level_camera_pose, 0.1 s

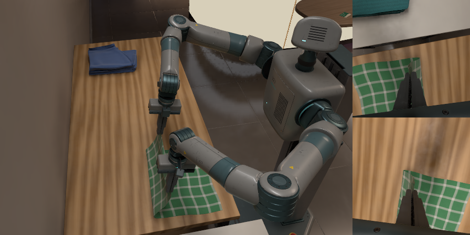R -67 1002 981, -17 98 -3, 97 17 17, 3. L -20 1002 684, -17 98 -3, -97 -17 -16, 3. Base. Camera 1972, 0 68 73, 100 0 0
R483751495483598497597517517003 L495751421483598497403483484003 B500500500

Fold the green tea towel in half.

R483751495483599497597517517005 L494751421483599497403483484005 B458502500
